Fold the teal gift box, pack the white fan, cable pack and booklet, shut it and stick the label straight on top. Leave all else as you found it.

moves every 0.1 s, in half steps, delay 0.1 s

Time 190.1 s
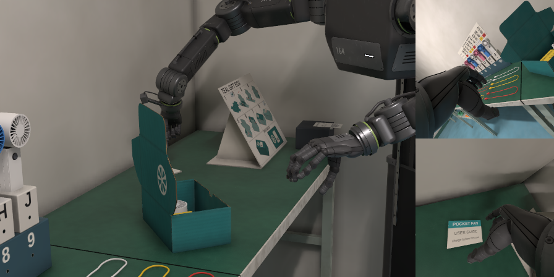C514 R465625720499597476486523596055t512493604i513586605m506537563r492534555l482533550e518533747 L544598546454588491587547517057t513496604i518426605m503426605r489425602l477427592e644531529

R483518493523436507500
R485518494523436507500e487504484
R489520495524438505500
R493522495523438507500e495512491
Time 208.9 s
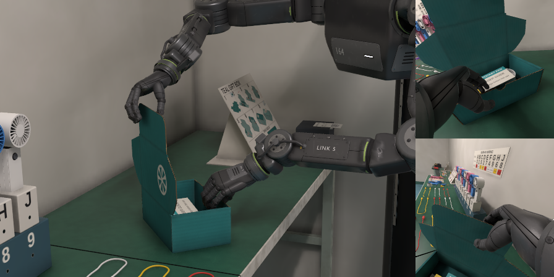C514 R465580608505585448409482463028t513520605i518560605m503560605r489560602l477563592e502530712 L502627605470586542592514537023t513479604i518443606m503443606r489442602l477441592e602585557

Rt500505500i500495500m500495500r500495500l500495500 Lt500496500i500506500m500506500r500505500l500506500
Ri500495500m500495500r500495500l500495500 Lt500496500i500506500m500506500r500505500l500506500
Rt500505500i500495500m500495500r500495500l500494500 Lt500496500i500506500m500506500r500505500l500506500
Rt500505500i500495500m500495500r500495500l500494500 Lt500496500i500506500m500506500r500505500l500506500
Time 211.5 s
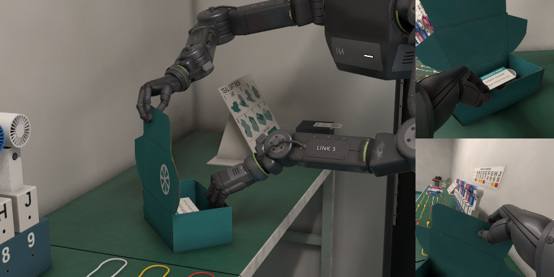C514 R468580609487580441415460464000t514537603i517546605m502544604r489542603l476542592e505540717 L502627605470586542592514537000t513467604i517459605m505459605r489460603l477459592e602585557

R524514510478502547500
R522516509478502547500
R522518509480502548500
R520522508481502546500
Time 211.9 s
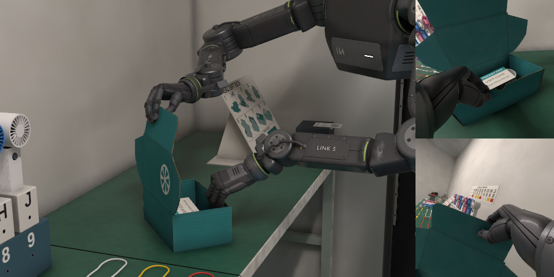C514 R471581611468567433429437470000t514537604i517546606m502543604r489541602l477542592e510552721 L502627605470586542592514537000t513467604i517458605m505459605r489460603l477459592e602585557

R520524508481502546500e538570496
R518526508479502545500t503535477i499477487e534562490
R518528508479502545500e530554484
R517530507479500545500 Lt504463476m500510495r502508496
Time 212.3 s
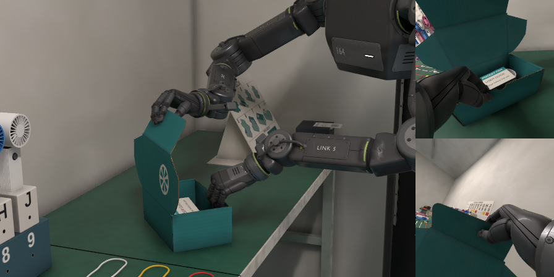C514 R473583612453550427448418478000t514537604i517546606m502544604r489541602l477542592e515563721 L502627605470586542592514537000t513467604i517458605m505459605r489460603l477459592e602585557

R517530507479500545500
R516530504481500546500
R514532503481500546500 Li498521488m502508495r503509495l501503499
R512532503479500545500
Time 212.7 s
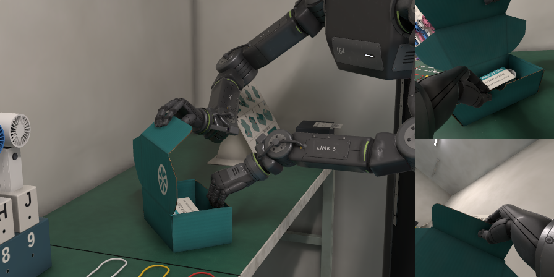C514 R475586613443528423471405487000t514537604i517545605m502544605r489542603l476542592e519569718 L502627605470586542592514537000t513467604i517459605m502459605r489460603l477459592e602584557

R511530505480500544500
R509522504485500531500 Lm501509494r500507496
R507514503
Rt503534477m502491495r502491495
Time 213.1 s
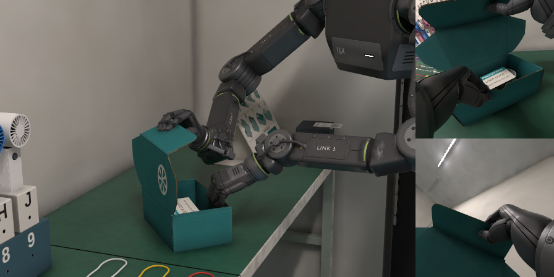C514 R476589613439506421494400497000t513537604i517545605m502544605r489542603l476543592e521574711 L502627605470586542592514537000t513467604i518459605m503459605r491460603l477460592e602585557

Lm502507496l502502499
hold
hold
R504502502506504485500t501519491i500488495m500495498r502496498l501499499
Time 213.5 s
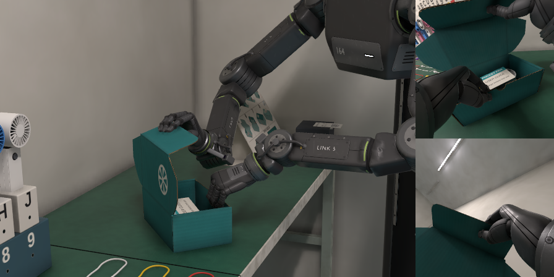C514 R476589613439503421497400498000t513536604i517545605m504544605r488542603l476543592e521575710 L502627605470586542592514537000t513467604i518459605m502459605r489460603l477459592e602585557

R508502501512506470500t500501500i500499500m499500500r501500500l500500501
R513502501517508459500t500499500i499501500m500501500r500501500l500501500
R514500502518510456500t500499500i499502500m500501500r500501499l499502500 Lm503508496r502508496l501503499
R514500502519510454500t500499499i500502499m500502499r500501499l500503500e504494536
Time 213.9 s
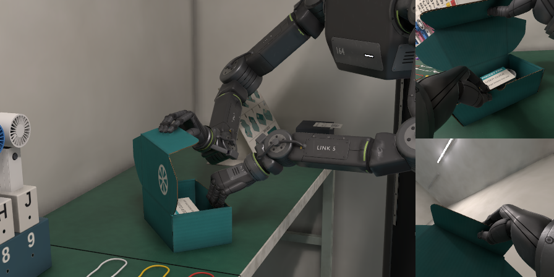C514 R477590613437514423486401493000t513534605i517546606m503545605r488544603l476544593e522574714 L502627605470586542592514537000t513467604i518459605m502459605r489460603l477459592e602585557

R514502502520510456500t500499499i500503499m500502499r500501499e501492529
R513502501521510459500t500491500i500508500m500509500r500507499l501511499 Lm498511494
R513504501520510461500t500483500i500513501m500515500r501517499l500520498
R513506501522510462500t500482500i500515500m500516500r502518498l502520498
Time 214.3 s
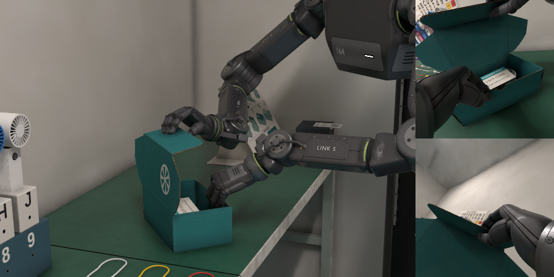C514 R479591614439537430462409484006t513531604i517550605m503549605r487549603l476549593e522573719 L502627605470586542592514537000t513467604i518459605m506459605r489460603l477460592e602585557

R513506501522510463500t500489500i500510500m500511500r502513498l501511499
R513510501521508465500i501506499m500507500r502507499
R511514500522510468500i501502500r501500501
R509520499522510472500l500499500
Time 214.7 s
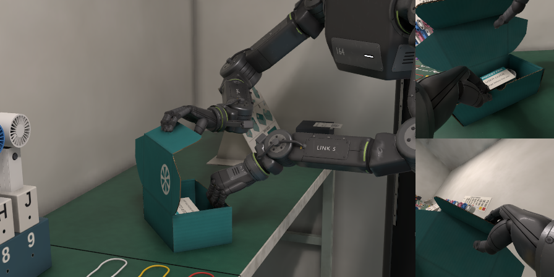C514 R480593614445557439443421477039t513515604i517565605m503567605r490568601l477567591e521572720 L502627605470586542592514537000t513467604i518459605m505459605r489460603l477460592e602585557

R507526499521510476500m500499501r499496501 Lm500510494r502509495l502503499
R505528498519508480500i500499500r499496500e486492481
R502526496516506483500m500498500r499495500 Lt504463477i497520489m500509495l503503498
R497524497511504485500m500497500r500495500 Lm502507496r504510495
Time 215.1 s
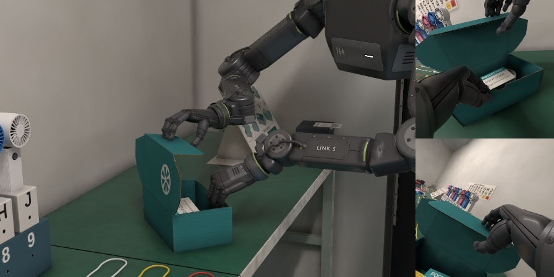C514 R482596614451570449432432472040t513514604i518566605m503568605r490568602l477567591e520571718 L502627605470586542592514536000t513467604i518459605m502459605r487461602l476460592e602585557

R493522497508502486500r500494500
R491522496505502487500i500499500m500498500 Li497520489m499511494r502509495l502502499
R491518496505500487500 Lm499510494r498504496l501502499
R494514498 Lr499506496
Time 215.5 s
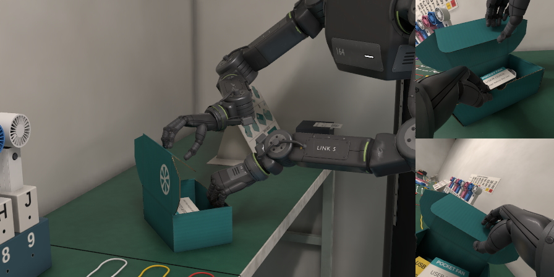C514 R481601614455577454426439470038t513514604i518565605m503565605r490564602l477567591e519570716 L502627605470586542592514536000t514467604i518459605m504459605r492460603l478460592e602585557

Lm501508495r503509495
Rr499500500 Lm500509494r502507496
Rr500501500 Lm499511493r501507496
Lm498512493r499505496
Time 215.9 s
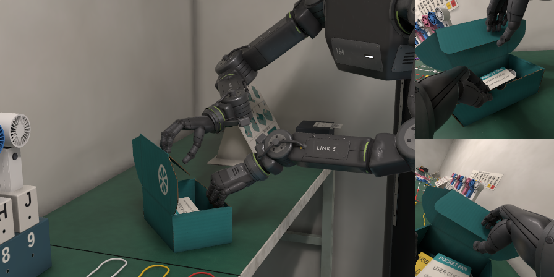C514 R480602614458579455424443469038t513514604i518565605m503565605r489562602l477567591e518570716 L502627605470586542592514537000t514467604i518459605m506459605r492460602l477460592e602585557

Rr500502500 Lm500509495
hold
Rr500502500
Lt503464477m499511494l502502499
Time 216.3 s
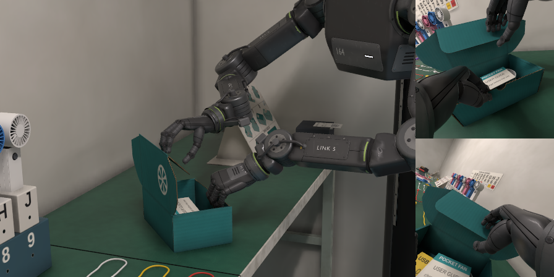C514 R480602614459579455424443469038t513514604i518565605m503565605r489564602l477567591e518570716 L502627605470586542592514537000t513467604i518458605m505459605r490459601l477460592e602585557

hold
R500500500
hold
hold
R504488500 Lt502471485i498516492m499509494r500504498l501502499
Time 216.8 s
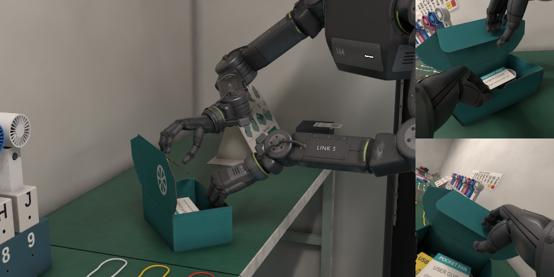C514 R480602614459579455424443469038t513514604i518565605m503565605r490565602l477567591e518570716 L502627605470586542592514537000t513467604i518458605m505459605r490459601l478459592e602585557

R510478502 Lt500489496i499506498m500503498r500501499l500501500
R514468503 Lt500501500i500499500m500499500r500499500l500499500
R514466508 Lt500501500i500499500m499499500l500498500
R518472518497498497500 Lt500501500i500498500m499498500r500498500
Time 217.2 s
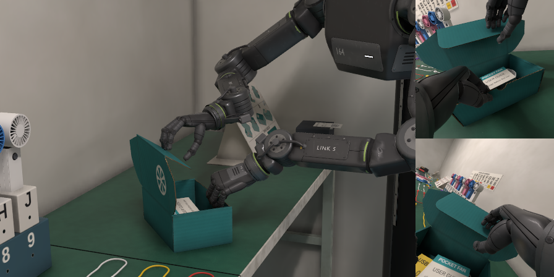C514 R481600614459579455424443469038t513514604i518565605m503565605r490565602l477567591e518569716 L502627605470586542592514537000t514469604i518458606m506458605r490459601l477459592e602585557

R521480533494494493500e502480542 Lt500501499i501494501m500497500r500497500l500497500
R525486545489492489500e507476557 Lt499504499i501491500m500493500r500492500l500493500
R525490556488490487500 L502496501t499510499i500483499m500488500r500487501l499486500
R516494567484488481500 L502484501t499515500i500483499m499485500r500485501l499482500
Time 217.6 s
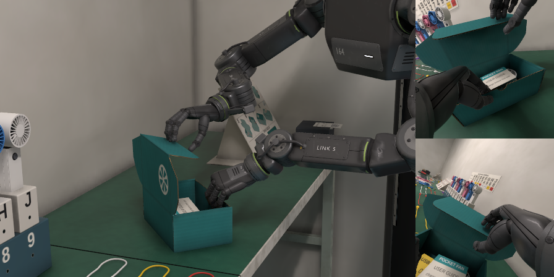C514 R484596618462579452423444469038t513514604i518565605m503565605r490565602l477567591e518567722 L502627604470586542592514537004t514471604i518455606m505454605r490455601l478455592e602585557

R505498578479488476500 L502468501i500486500m499486500r500490500l500488500
R493498590473488471500r500499500 L502450501t500506501i500493500m499491500r500491500l500490500e489482480
R484500597469488470500 L502438496502500501500m499496500
R471502592470490468500 L507438466512498503500
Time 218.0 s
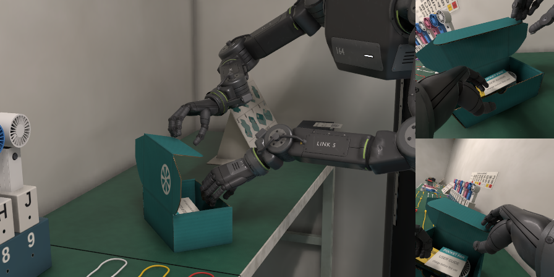C514 R485596629474577442419450469038t513514604i518565605m503565605r490565602l477567591e522561736 L502623605470586542592514537035t513485604i518437605m504438605r490440602l477438592e602584556

R458504582471494466500 L514442430526494506500
R449504572471498466500 L519448397535492510500
R445504566471500466500 L524450380542490513500
R444506563471502466500 L525454370545488512500
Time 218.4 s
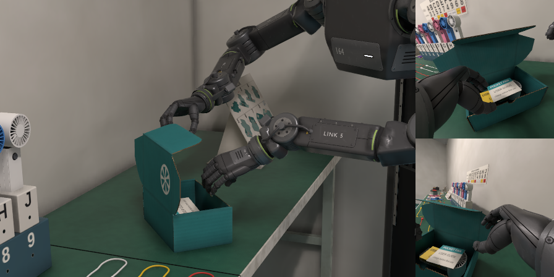C514 R480596642491570429412461473038t513514604i518565605m503565605r490565602l477567591e528555748 L503614597467580549590512541036t513485605i518436605m504437605r490436602l477434592e606578548

R441506560471504466500 L522454368547486513500
R433506542467510465500 L496454373547480517500
R426506522463518463500 L467456380547472522500
R419506503460526462500 L446458385547466523500
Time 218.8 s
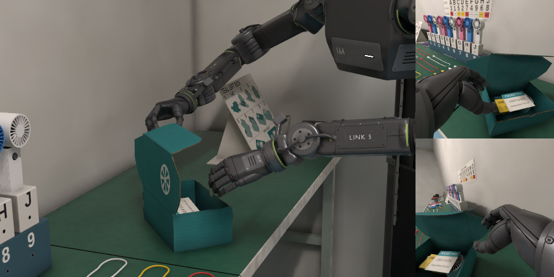C514 R470597651502558418405475480038t513514604i518565605m503565605r490565602l477567591e531556751 L506606577457563565587507550036t513485605i518436605m504437605r490436602l477434592e615568538

R416508494459528464500 L435464391547462523500
R414518484464526468500 L426480402539466520500
R418526479471522475500 L425496419532472517500
R440524482481516483500 L442504446520482510500
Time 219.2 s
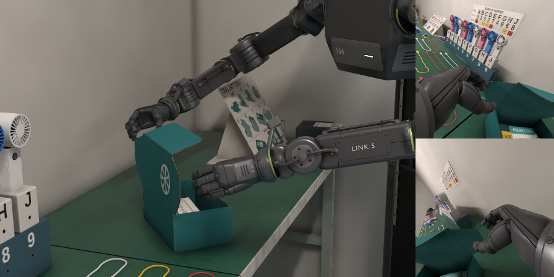C514 R457598650501538408400493496038t513514604i518564605m503565605r490565602l477567591e529563744 L495600559439540568575503566036t513485605i518436605m504437605r490436602l477434592e612567538

hold
hold
hold
hold
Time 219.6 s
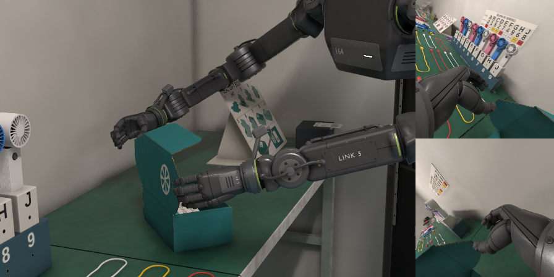C514 R449601648497531405400500503038t513514604i518564605m503565605r490565602l477567591e527567737 L488600552432531567570500571036t513485605i518436605m504437605r490436602l477434592e606567539

hold
hold
hold
L501500503
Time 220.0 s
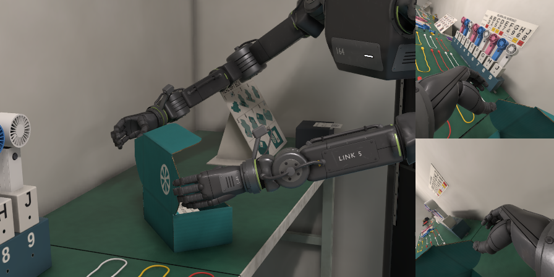C514 R449601648497531405400500504038t513514604i518564605m503565605r490565602l477567591e527567737 L488600552432531566570500572036t513485605i518436605m504437605r490436602l477434592e606567539

hold
hold
R515498485 L489498521500506500500
R526498468500502500500 L478498538500512500500
R531498450 L473498556500512500500
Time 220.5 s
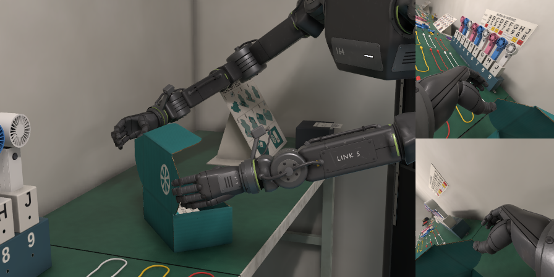C514 R450601647496531405400500504038t513514604i518564605m503565605r490565602l477567591e527567737 L487601554433531567571500571036t513485605i518436605m504437605r490436602l477434592e605567539

R531498441 L476498564
R527498440 L482498564
R525498445 L487498557
R518498462e491506479 L492498540
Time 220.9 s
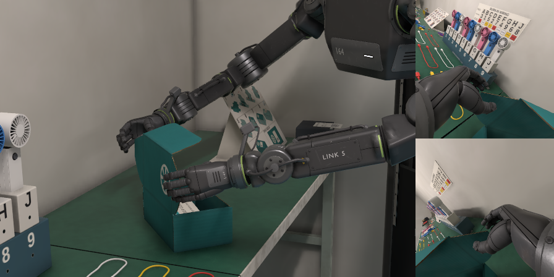C514 R454601638496531405400500505038t513514604i518564605m503565605r490565602l477567591e527571733 L482600563436531570574500567036t513485605i518436605m504437605r490436602l477434592e600569542

hold
hold
hold
hold
